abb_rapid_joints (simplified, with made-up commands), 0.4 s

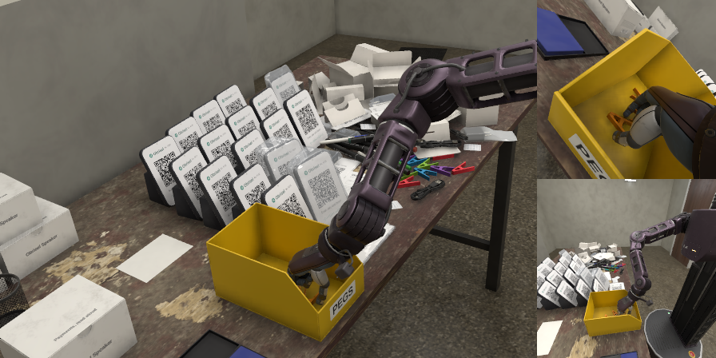R joints 76 -1 -121 84 -147 59 -78, 471 127 777, 1 0 -100, 96 26 1, 17, tips 13 19 104, 13 60 105, 6 37 62, -8 34 55, -18 33 49. Torso joints 676. Camera -38 801 1521, 56 -66 -50, -80 -60 -10
MoveAbsJ [75.6,-1.1,-121.1,84.5,-147.5,58.9,-78.4], v10, fine, tool0;
g_MoveTo 16.8;
Set_thumb [12.8,19.0,104.4];
Set_index [12.8,60.0,105.0];
Set_middle [5.6,36.8,62.0];
Set_ring [-8.1,33.8,55.1];
Set_little [-18.3,33.4,48.9];
Set_torso [675.7];

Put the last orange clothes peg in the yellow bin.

MoveAbsJ [81.9,0.6,-118.2,91.7,-142.4,62.7,-79.5], v150, fine, tool0;
g_MoveTo 39.1;
Set_thumb [12.7,2.9,104.4];
Set_index [12.8,75.3,105.0];
Set_middle [5.6,36.7,61.5];
Set_ring [-8.2,34.1,54.5];
Set_little [-17.4,32.4,49.9];
